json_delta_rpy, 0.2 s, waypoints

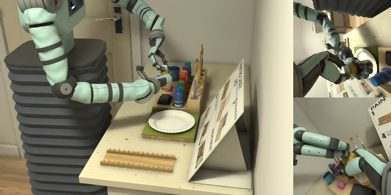R 397 46 158, -17 98 -11, 98 17 2, 0, tips 12 43 100, 18 39 102, 4 29 97. L 403 3 204, 58 -33 -74, 50 87 0, 18, tips 12 -23 104, 18 -55 105, 6 -53 105. Base. Camera 544 -1446 780, -13 89 -44, 99 13 -3

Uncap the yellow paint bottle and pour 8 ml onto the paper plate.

{"right": {"position": {"x": 0.1, "y": -0.2, "z": -0.3}, "rotation": {"roll": 0.0, "pitch": 0.1, "yaw": 0.0}, "thumb": {"thumb_x": 12.0, "thumb_y": 22.0, "thumb_z": -14.0}, "index": {"index_x": -2.0, "index_y": -23.6, "index_z": -17.7}, "middle": {"middle_x": 0.2, "middle_y": -4.9, "middle_z": -4.0}}, "left": {"position": {"x": -0.4, "y": -0.1, "z": 0.3}, "rotation": {"roll": 0.0, "pitch": -0.1, "yaw": 0.0}, "grip": 0.04, "thumb": {"thumb_x": 5.4, "thumb_y": -38.8, "thumb_z": -20.9}, "index": {"index_x": -1.7, "index_y": 21.4, "index_z": -8.2}, "middle": {"middle_x": -2.2, "middle_y": 18.6, "middle_z": -9.4}}, "base": {"forward": -0.1, "left": 0.1, "turn_left": 0.0}}
